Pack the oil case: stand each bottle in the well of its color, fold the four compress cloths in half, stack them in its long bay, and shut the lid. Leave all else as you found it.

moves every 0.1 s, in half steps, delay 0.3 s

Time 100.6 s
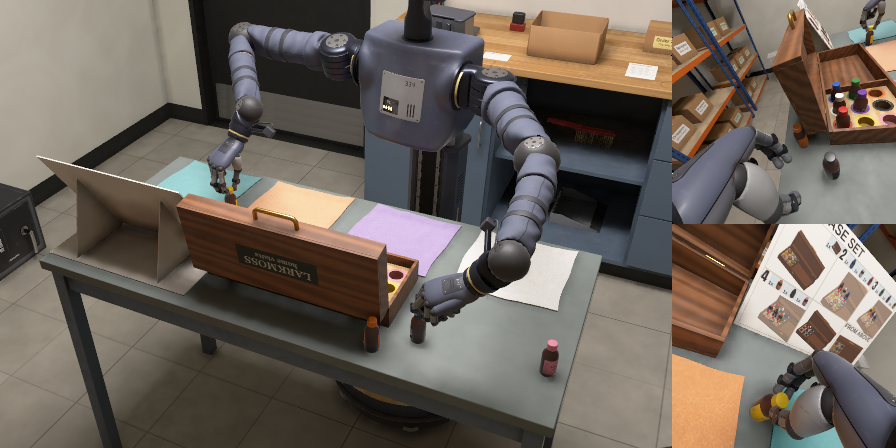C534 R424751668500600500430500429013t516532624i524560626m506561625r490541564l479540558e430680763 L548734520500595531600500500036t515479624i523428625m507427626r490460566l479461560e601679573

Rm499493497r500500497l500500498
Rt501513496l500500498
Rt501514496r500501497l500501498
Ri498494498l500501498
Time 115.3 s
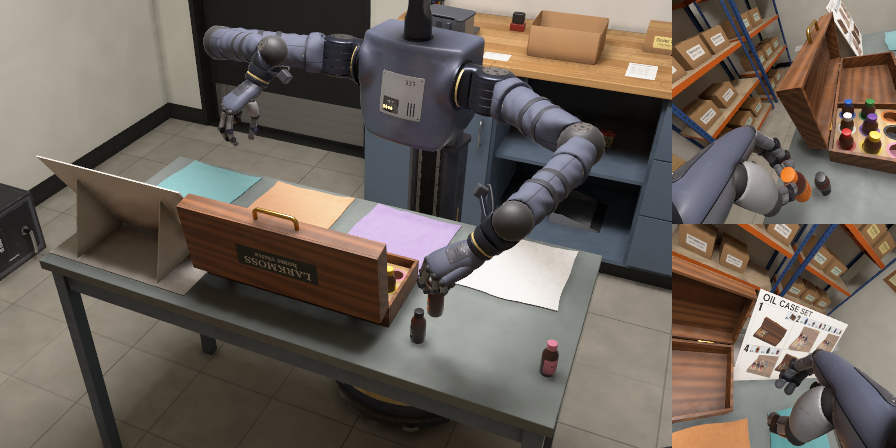C534 R440701646500600500414500450030t515524625i524570626m506570626r490540566l478539559e418669726 L549724531492595529597500525013t514468624i524439625m507440626r490457556l478458550e627674581

L506496587502480500500
L496496586500480500500
L482496583500482502500
L466498580502484502500
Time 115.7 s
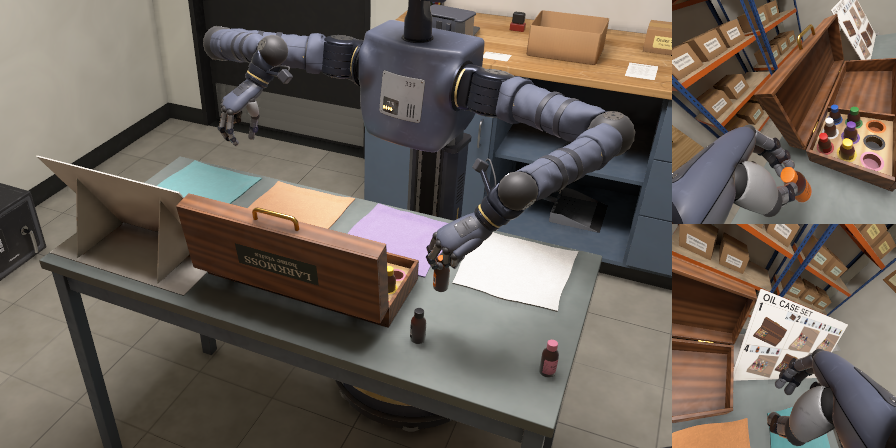C534 R440701646500600500414500450030t515524625i524570626m506570626r490540566l478539559e418669726 L553722549488595528592500539013t514468624i524439625m507441626r490457556l478458550e645674592

L455500573502484500500
L445502566502486500500
L438502560502486500500
L434502555502488500500e453480461
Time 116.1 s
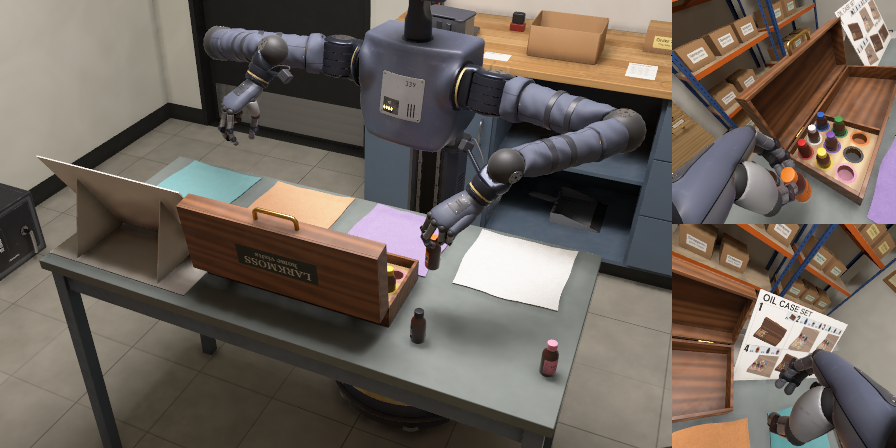C534 R440701647500600500414500450030t515524625i524570626m506570626r490540566l478539559e418669726 L550721567484595526585501552013t514468624i524439625m507441626r490457556l478458550e652675598

L432500555500488500500e443476456
L432500553500488500500e437474455
L434504553500488500500e431482455
L436502550500488500500e425484457
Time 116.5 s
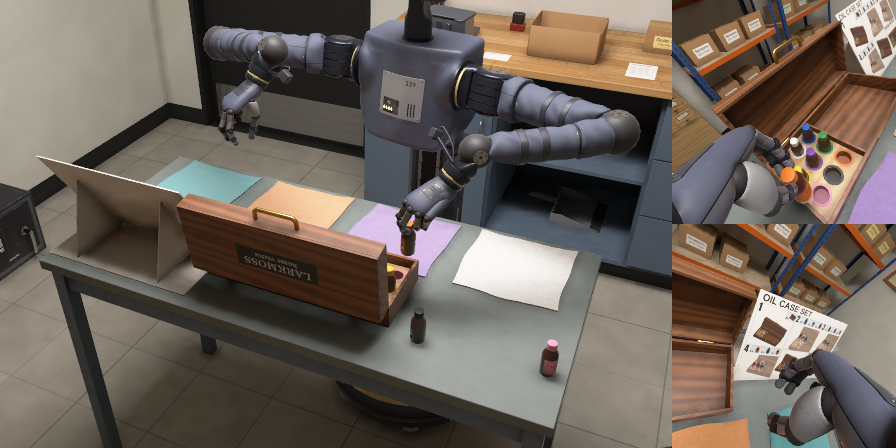C534 R440701646500600500414500450030t515524625i524570626m506570626r490540566l478539559e418669726 L537722580481595525580500560013t514468624i524439625m507441626r490457556l478458550e646673592

L439506546502488502500t503484495e418484462
L445514538500490502500e420494468
L452522527500494500500
L463530511
